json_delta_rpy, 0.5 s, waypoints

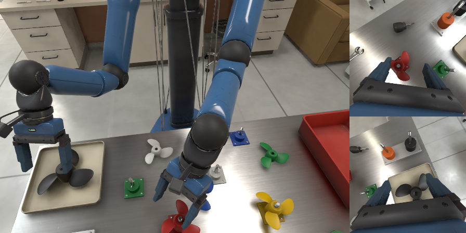R 576 -467 142, 51 -9 -86, -19 -98 0, 94. L 707 -165 91, 35 -41 -84, -76 -65 0, 84. Camera 883 -177 631, -65 8 -75, 14 99 -1

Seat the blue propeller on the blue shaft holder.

{"right": {"position": {"x": -0.2, "y": 0.3, "z": 0.2}}, "left": {"position": {"x": -41.0, "y": 87.2, "z": -31.8}, "rotation": {"roll": 1.6, "pitch": 1.6, "yaw": -27.0}}}
